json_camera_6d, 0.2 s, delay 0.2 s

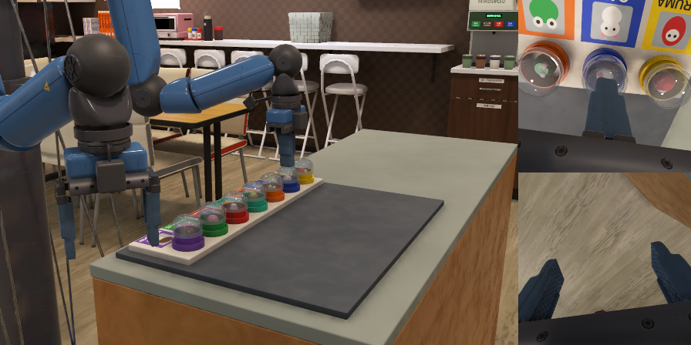R -189 88 753, 1 96 27, 93 -11 36, 94. L 64 -26 1327, 3 96 26, 55 -24 80, 0. Base. Camera 1226, -1 -96 -27
{"right": {"position": [-0.189, 0.088, 0.753], "rotation": [-0.378, -0.251, 0.891, 0.926, -0.108, 0.362], "gripper": 0.094}, "left": {"position": [0.064, -0.026, 1.327], "rotation": [-0.832, -0.119, 0.542, 0.554, -0.237, 0.798], "gripper": 0.000}, "base": [0.000, 0.000, 0.000]}

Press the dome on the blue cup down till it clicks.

{"right": {"position": [-0.187, 0.088, 0.753], "rotation": [-0.377, -0.252, 0.891, 0.926, -0.106, 0.362], "gripper": 0.094}, "left": {"position": [0.056, -0.031, 1.312], "rotation": [-0.832, -0.128, 0.540, 0.555, -0.228, 0.800], "gripper": 0.000}, "base": [0.000, 0.000, 0.000]}
